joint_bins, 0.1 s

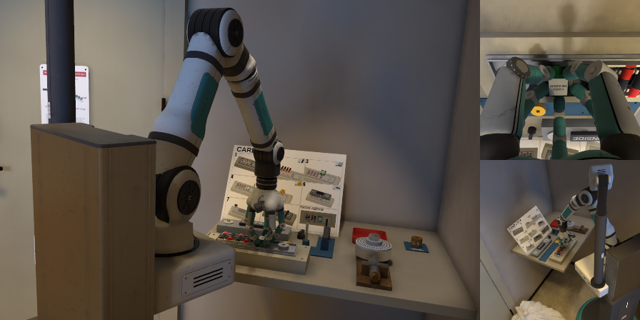R joints -15 20 121 1 38 -53, 489 115 71, 0 1 -100, 39 92 1, 35, tips 0 -25 144, 21 -9 145, 14 18 147, -18 23 147, -22 -9 147. Torso joints 709. Base. Camera -437 -701 528, 70 69 -19, 71 -70 5

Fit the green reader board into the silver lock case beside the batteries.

128 128 128 128 128 128 32 128 128 128 128 128 128 128 127 127 129 127 127 129 128 127 128 128 128 128
